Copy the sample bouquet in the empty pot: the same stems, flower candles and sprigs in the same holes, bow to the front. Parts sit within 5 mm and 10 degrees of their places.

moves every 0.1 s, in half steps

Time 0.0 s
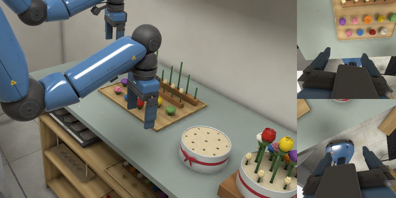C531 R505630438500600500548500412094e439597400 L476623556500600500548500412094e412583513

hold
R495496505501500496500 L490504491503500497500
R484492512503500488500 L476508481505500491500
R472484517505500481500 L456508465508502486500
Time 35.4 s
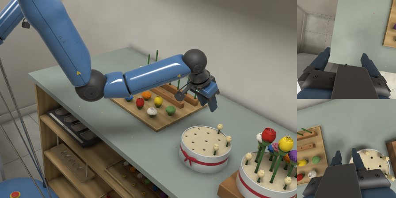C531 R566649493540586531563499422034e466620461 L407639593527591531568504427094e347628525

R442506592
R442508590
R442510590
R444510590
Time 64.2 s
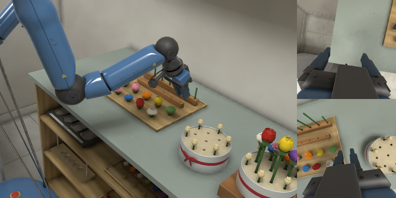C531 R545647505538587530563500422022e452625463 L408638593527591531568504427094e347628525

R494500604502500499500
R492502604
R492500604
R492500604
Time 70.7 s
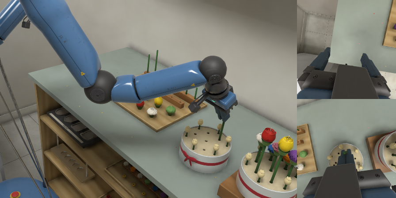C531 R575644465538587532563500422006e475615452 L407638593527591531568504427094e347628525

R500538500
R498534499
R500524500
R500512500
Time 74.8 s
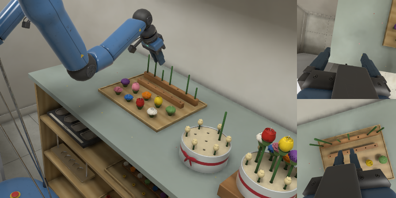C531 R525644566539587531562500422022e455617490 L407638593527591531568504427094e347628525

R457514590
R464510571
R474508551
R487504525
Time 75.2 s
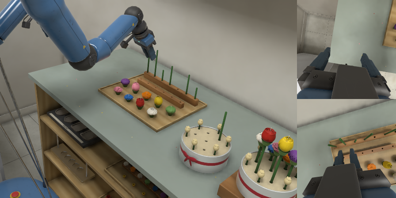C531 R517647583539587531563500422022e454613499 L407639593527591531568504427094e347628525

hold
R500498500
hold
R502502501
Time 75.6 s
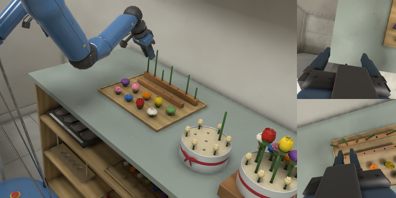C531 R516647585539587531563500422022e454613499 L408638593527591531568504427094e347628525

R514514510
R527526522
R530528525501500498500
R528524520
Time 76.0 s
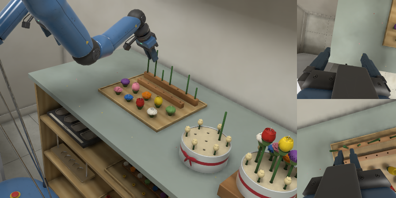C531 R520652589539587531563500422022e457610503 L407638593527591531568504427094e347628525

R516514511
hold
hold
R500498500500500500478
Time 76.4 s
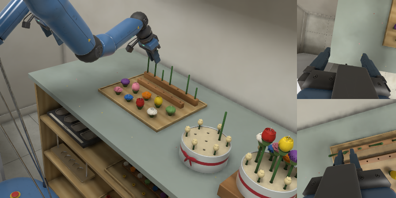C531 R522654591539586531563500422022e458608504 L407639593527591531568504427094e347628525

R500500500
hold
hold
hold
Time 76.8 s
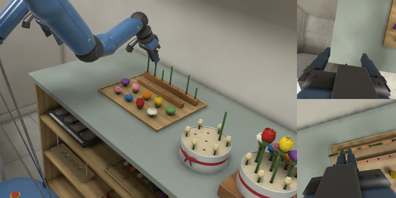C531 R522654591539587531563500422007e458608504 L408639593527591531568504427094e347628525

hold
hold
hold
R500474500
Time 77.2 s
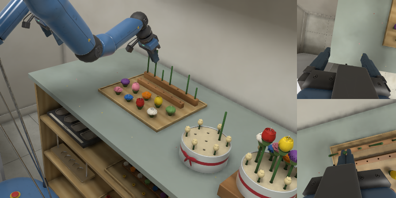C531 R522653591539587531563500422005e458608504 L407639593527591531568504427094e347628525

R501448498
R504438485
R511440466
R523452440
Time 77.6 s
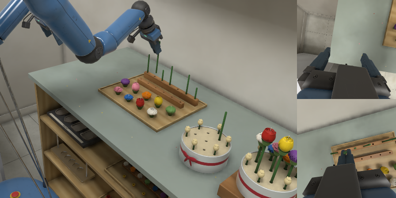C531 R524640586539586532563500422005e459609503 L407639593527591531568504427094e347628525

R532466413
R537476402
R538480399
R536486398
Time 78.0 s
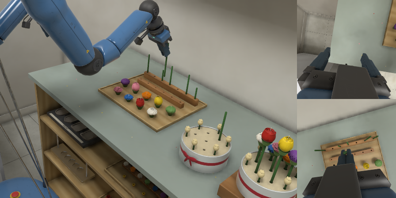C531 R532635564539586532563500422005e460614492 L408638593527591531568504427094e347628525

R536488398
R538490399
R538492399
R537494396
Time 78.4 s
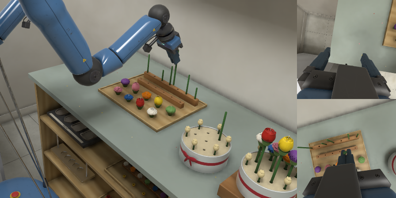C531 R541633542539586532563500422005e461618481 L407639593527591531568504427094e347628525

R536494398
R538492399500500500500
R538494399
R536494398
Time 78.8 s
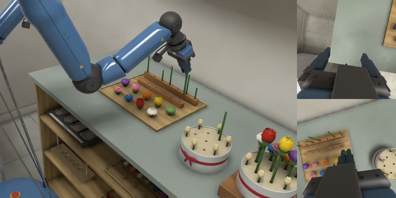C531 R549631520539586532563500422005e463620472 L407639593527591531568504427094e347628525

R536494398
R536496398
R538496399
R538498399
